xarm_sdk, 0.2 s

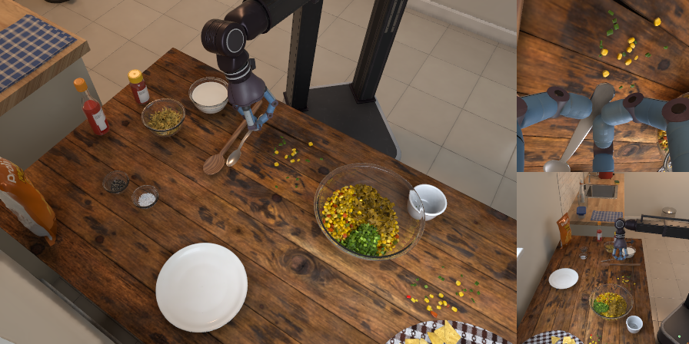R 545 -508 125, 19 29 -94, 71 62 34, 6, tips 0 -19 133, 6 4 132, -6 4 132. Camera 1195 -646 916, -54 11 -83, 19 98 1
arm.set_servo_cartesian([544.7, -508.3, 125.3, 160.3, -4.9, 133.1])
arm.set_gripper_position(38)
arm.move_thumb(0.0, -18.8, 132.8)
arm.move_index(6.5, 4.0, 132.0)
arm.move_middle(-5.9, 3.9, 132.4)

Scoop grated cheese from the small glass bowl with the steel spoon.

arm.set_servo_cartesian([541.4, -542.8, 136.2, 157.0, -14.1, 114.3])
arm.set_gripper_position(0)
arm.move_thumb(0.0, -15.5, 131.1)
arm.move_index(3.2, 2.0, 129.2)
arm.move_middle(-1.9, 1.2, 129.8)
